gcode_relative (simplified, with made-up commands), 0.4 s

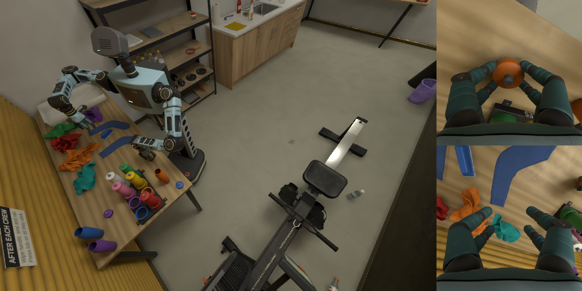R 331 -329 1102, 0 0 -100, 0 100 0, 53, tips 19 -35 131, 19 35 131, -19 34 131, -19 -34 131. L 296 20 833, 0 0 -100, 0 100 0, 34, tips 20 23 130, 19 -27 131, -19 -27 131, -19 24 131. Base. Camera 649 779 1869, -51 -24 -83, -36 93 -5

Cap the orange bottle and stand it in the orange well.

T1 G91 G1 X0.0 Y0.0 Z0.0 A0.0 B0.0 C0.0 S53.3
T2 G91 G1 X23.9 Y37.9 Z72.7 A0.0 B0.0 C0.0 S19.1
T2 M100 (thumb) -0.3 -6.9 -4.8
T2 M100 (index) 0.0 9.1 -9.2
T2 M100 (middle) 0.0 9.3 -9.3
T2 M100 (ring) 0.0 -9.1 -8.9
